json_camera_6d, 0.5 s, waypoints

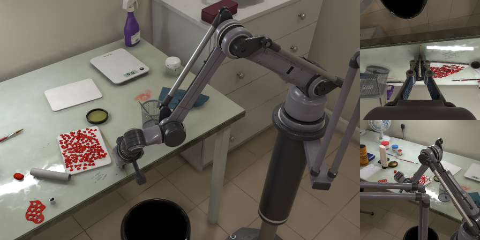R -180 133 1206, -27 35 90, -87 31 -38, 3. Camera 917, 2 -75 -66
{"arm": {"position": [-0.180, 0.133, 1.206], "rotation": [0.413, 0.884, -0.219, -0.870, 0.312, -0.382], "gripper": 0.003}}

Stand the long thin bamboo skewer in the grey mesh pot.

{"arm": {"position": [-0.173, 0.053, 1.168], "rotation": [0.204, 0.909, -0.364, -0.927, 0.060, -0.369], "gripper": 0.000}}
